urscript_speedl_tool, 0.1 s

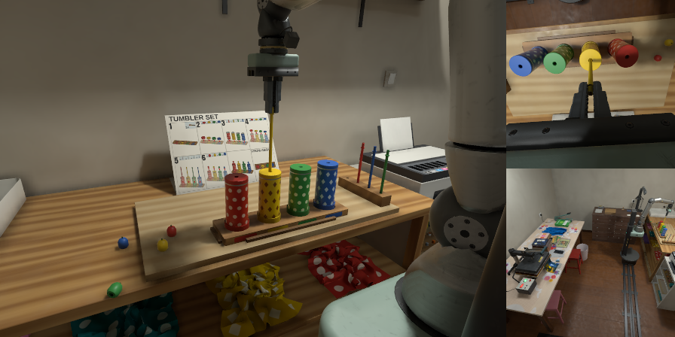R 46 81 687, 0 100 1, -91 0 -42, 7. Base. Camera 419, 0 33 95, 100 -1 0

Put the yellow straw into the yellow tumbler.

speedl(in_tool([-0.003, 0.001, 0.137, 0.00, 0.00, 0.00]), a=5)
rq_move(238)
set_base([0.000, 0.000, 0.00])
